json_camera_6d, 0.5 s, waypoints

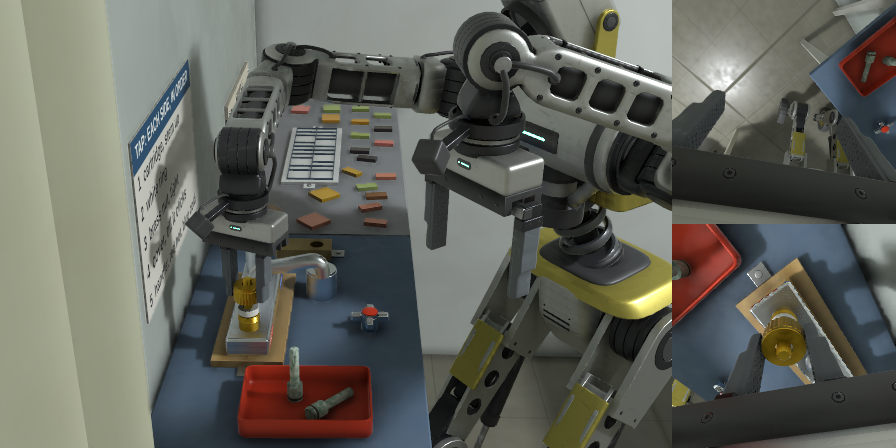R -125 92 1245, -1 90 43, -91 -18 37, 38. L 138 35 875, 0 90 43, -56 -36 75, 110. Base. Camera 728, 0 -90 -43
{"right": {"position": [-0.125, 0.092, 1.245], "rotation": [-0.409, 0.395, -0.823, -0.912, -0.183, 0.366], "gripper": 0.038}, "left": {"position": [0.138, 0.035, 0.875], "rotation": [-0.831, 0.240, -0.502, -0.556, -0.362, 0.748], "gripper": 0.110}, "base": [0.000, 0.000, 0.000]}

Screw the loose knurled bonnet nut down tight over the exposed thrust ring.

{"right": {"position": [-0.125, 0.117, 1.257], "rotation": [-0.409, 0.394, -0.823, -0.912, -0.183, 0.366], "gripper": 0.028}, "left": {"position": [0.139, 0.035, 0.876], "rotation": [-0.831, 0.241, -0.502, -0.556, -0.362, 0.748], "gripper": 0.110}, "base": [-0.001, 0.000, 0.000]}
